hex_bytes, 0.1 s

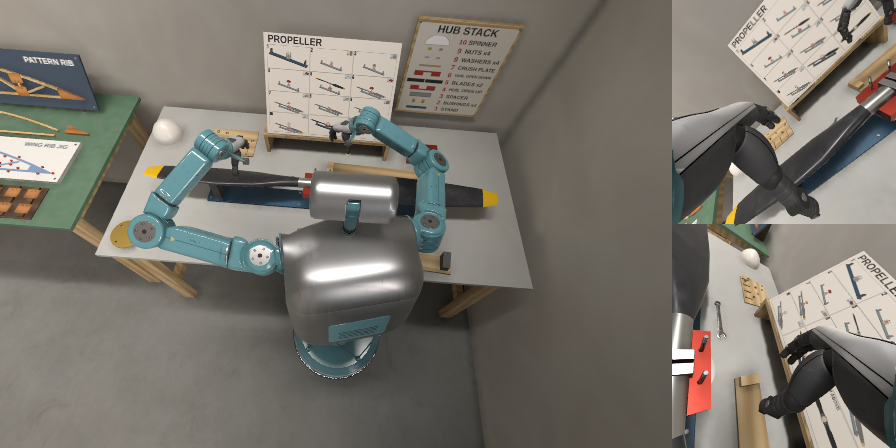R 58 952 870, -1 100 0, -66 -1 75, 70, tips 15 4 124, 22 89 125, 4 89 125. L -288 866 698, 0 100 0, -8 0 -100, 96, tips 15 22 118, 21 -115 118, 4 -116 120. Base. Camera 1199, 4 88 47, 100 -4 0

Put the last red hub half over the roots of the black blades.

7857CE7FC7FF80181C4127FF7F28007FF80F8007FF80C800800800800800800800000800800800800800800800800800800800800
